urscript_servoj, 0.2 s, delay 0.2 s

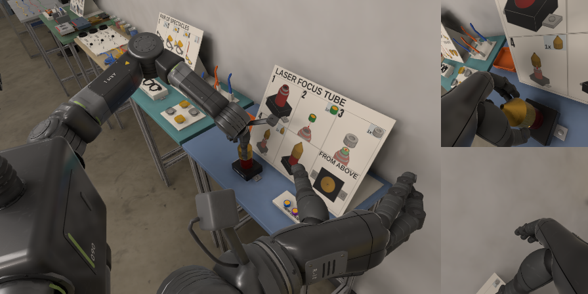R joints 63 62 -22 130 -129 67 -58, 470 -213 472, 59 79 -18, 80 -59 6, 96, tips 15 -12 123, 21 106 124, 4 106 125, -13 107 122, -28 104 102. L joints 108 40 -122 105 71 -93 136, 476 281 99, 0 0 -100, -32 -95 0, 52, tips 15 -13 124, 23 -80 126, 6 -81 125, -10 -41 60, -22 -41 54. Torso joints 323. Base. Camera 297 -415 756, 11 74 -66, 95 -27 -14
servoj([1.1078, 1.0738, -0.3813, 2.2766, -2.2453, 1.1738, -1.0112]) # right
rq_move(0) # right
set_thumb([0.015, -0.012, 0.123]) # right
set_index([0.021, 0.106, 0.124]) # right
set_middle([0.004, 0.106, 0.125]) # right
set_ring([-0.013, 0.107, 0.122]) # right
set_little([-0.028, 0.104, 0.102]) # right
servoj([1.8877, 0.6988, -2.1209, 1.8342, 1.2413, -1.6252, 2.3775]) # left
rq_move(117) # left
set_thumb([0.015, -0.013, 0.124]) # left
set_index([0.023, -0.080, 0.126]) # left
set_middle([0.006, -0.081, 0.125]) # left
set_ring([-0.010, -0.041, 0.060]) # left
set_little([-0.022, -0.041, 0.054]) # left
set_torso([0.323])
set_base([0.000, 0.000, 0.0000])

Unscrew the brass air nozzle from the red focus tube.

servoj([1.0980, 1.0755, -0.3815, 2.2789, -2.2518, 1.1678, -1.0087]) # right
servoj([1.9435, 0.9926, -2.1813, 2.0505, 0.9089, -1.1392, 1.6122]) # left
rq_move(121) # left
set_thumb([0.015, -0.014, 0.124]) # left
set_index([0.023, -0.080, 0.125]) # left
set_middle([0.007, -0.079, 0.125]) # left
set_ring([-0.010, -0.041, 0.064]) # left
set_little([-0.021, -0.039, 0.057]) # left
set_torso([0.325])
set_base([0.000, 0.000, 0.0003])
